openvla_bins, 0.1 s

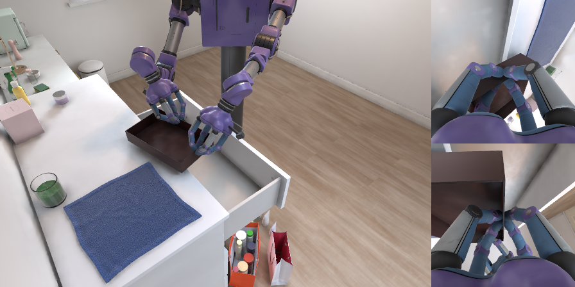R -160 -99 1211, 44 81 39, 90 -41 -16, 6, tips 0 -13 174, 12 0 174, 1 12 174, -12 0 174. L -63 24 1070, -52 80 30, 10 40 -91, 7, tips 0 13 174, 12 1 174, -1 -13 175, -13 -1 175. Camera 1785, -2 -74 -67

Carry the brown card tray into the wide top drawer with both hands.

141 124 126 128 132 133 0 128 128 128 128 128 128 128 128 128 128 128 128 136 125 124 127 133 130 0 128 128 128 128 128 128 128 128 128 128 128 128
